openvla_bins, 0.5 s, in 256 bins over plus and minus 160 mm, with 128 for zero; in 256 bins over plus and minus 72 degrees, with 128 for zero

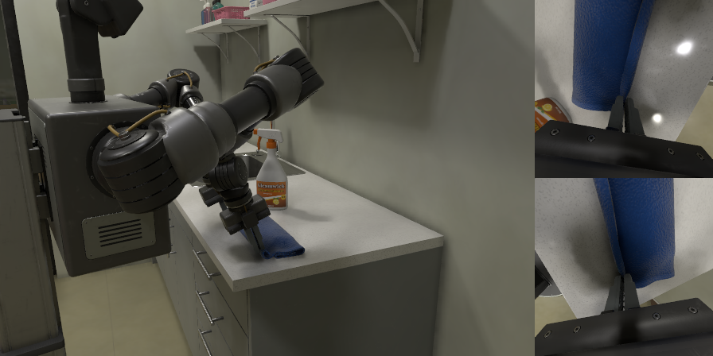R -23 172 1089, 33 87 36, 87 -43 24, 4. L -105 118 1292, 33 87 36, -87 43 -24, 5. Base. Camera 1392, -2 -96 -26

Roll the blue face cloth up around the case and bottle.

126 127 127 128 128 128 60 127 128 128 128 128 128 61 128 128 128
